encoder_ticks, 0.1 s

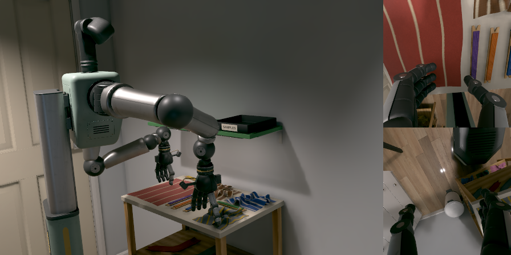R joints 85 78 -109 126 -71 -15 47, 348 -368 148, 0 0 -100, 0 100 0, 126, tips 0 -75 145, 23 74 147, 0 74 147, -23 74 147. L joints -5 3 -4 118 8 -113 97, 412 229 98, 0 0 -100, 15 -99 0, 56, tips 0 44 145, 23 -30 147, 0 -30 147, -23 -30 147. Torso joints 836. Base. Camera -218 -1583 701, 39 90 -18, 91 -41 -6
3015,2931,811,3485,1238,1882,2577,126,0,-75,145,23,74,147,0,74,147,-23,74,147,1986,2087,1997,3393,2134,765,3148,56,0,44,145,23,-30,147,0,-30,147,-23,-30,147,836,0,0,2048

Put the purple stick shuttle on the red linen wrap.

3015,2931,811,3486,1238,1882,2577,126,0,-75,145,23,74,147,0,74,147,-23,74,147,1995,2085,1978,3378,2140,773,3177,44,0,34,145,23,-26,147,0,-26,147,-23,-26,147,836,0,0,2048
